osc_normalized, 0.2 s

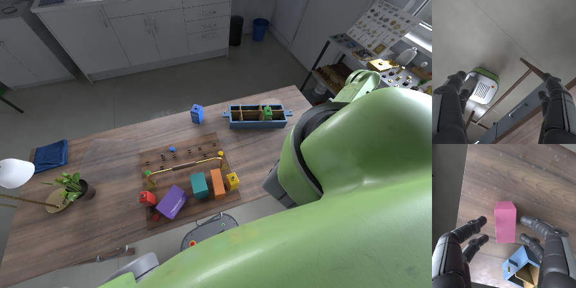R 250 -737 116, 0 0 -100, -16 99 0, 58, tips 19 -37 147, 18 37 146, -18 37 146, -18 -37 146. L 63 596 125, 0 0 -100, 89 45 0, 126, tips 18 74 147, 18 -74 147, -18 -74 147, -18 74 147. Base. Head -30 60. Camera 88 -35 772, 43 -25 -87, -50 -87 0

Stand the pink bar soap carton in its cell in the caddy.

[0.009, 0.012, -0.091, -0.009, -0.002, -0.007, 0.08, 0.000, 0.000, 0.000, 0.000, 0.000, 0.000, 0.000, 0.000, 0.000, 0.000, 0.000, 0.000, 0.000, 0.000, 0.000, 0.000, 0.000, 0.000, -1.00, 0.000, 0.000, 0.000, 0.000, 0.000, 0.000, 0.000, 0.000, 0.000, 0.000, 0.000, 0.000, 0.000, 0.000, 0.000, 0.000, 0.000]
